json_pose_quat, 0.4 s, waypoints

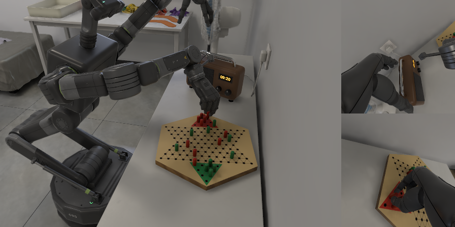R 629 -60 53, 0 0 -100, 84 -54 0, 1, tips 16 35 124, 16 57 125, 7 45 63, -10 43 56, -22 42 51. L 512 139 330, 0 0 -100, -100 0 0, 96, tips 15 12 123, 21 -106 124, 4 -106 125, -13 -107 122, -28 -104 102. Base. Camera 734 -895 625, -24 78 -57, 96 29 0
{"right": {"position": [0.629, -0.060, 0.053], "rotation": [0.002, 0.877, 0.480, 0.000], "gripper": 0.001, "thumb": [0.016, 0.035, 0.124], "index": [0.016, 0.057, 0.125], "middle": [0.007, 0.045, 0.063], "ring": [-0.010, 0.043, 0.056], "little": [-0.022, 0.042, 0.051]}, "left": {"position": [0.512, 0.139, 0.330], "rotation": [0.001, 0.707, -0.707, 0.000], "gripper": 0.096, "thumb": [0.015, 0.012, 0.123], "index": [0.021, -0.106, 0.124], "middle": [0.004, -0.106, 0.125], "ring": [-0.013, -0.107, 0.122], "little": [-0.028, -0.104, 0.102]}, "base": [0.000, 0.000, 0.000]}

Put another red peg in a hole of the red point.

{"right": {"position": [0.628, -0.060, 0.046], "gripper": 0.000, "thumb": [0.016, 0.034, 0.124], "index": [0.016, 0.057, 0.124], "ring": [-0.010, 0.044, 0.055]}, "left": {"rotation": [0.001, 0.707, -0.707, -0.001]}}
